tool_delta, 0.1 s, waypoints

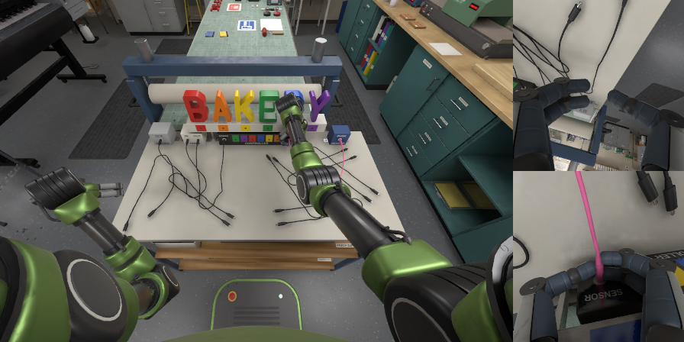R 155 687 637, -14 99 7, -99 -14 -2, 3, tips 0 -10 128, 12 9 130, -12 11 130. L -487 585 319, 12 87 49, -98 19 -10, 21, tips 0 20 130, 12 -18 131, -12 -18 131. Base. Head 0 55. Camera 717, 0 82 57, 100 0 0

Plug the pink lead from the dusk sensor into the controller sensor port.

R500501500500500500497t500506495i500496497m500496497 L500500501500500500499t500500500i500500500m500499500 B500500500
